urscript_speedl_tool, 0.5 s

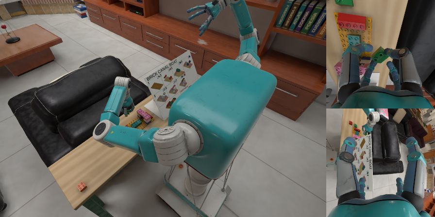R 160 354 912, -81 54 -21, -24 1 97, 126, tips 0 -73 123, 72 0 123, 0 72 123, -72 0 123. L -235 774 684, -8 100 0, -99 -8 -13, 25, tips 0 19 122, 31 0 122, 0 -19 123, -31 0 123. Base. Camera 858, -1 74 67, 100 2 0

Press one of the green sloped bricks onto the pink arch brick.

speedl(in_tool([0.000, 0.000, 0.000, 0.00, 0.00, 0.00]), a=5) # right
rq_move(0) # right
set_thumb([0.000, 0.000, 0.000]) # right
set_index([0.000, 0.000, 0.000]) # right
set_middle([0.000, 0.000, 0.000]) # right
set_ring([0.000, 0.000, 0.000]) # right
speedl(in_tool([0.012, -0.038, -0.052, -0.17, -0.39, 1.14]), a=5) # left
rq_move(234) # left
set_thumb([0.000, 0.000, 0.000]) # left
set_index([0.000, 0.000, 0.000]) # left
set_middle([0.000, 0.000, 0.000]) # left
set_ring([0.000, 0.000, 0.000]) # left
set_base([0.000, 0.000, 0.000])
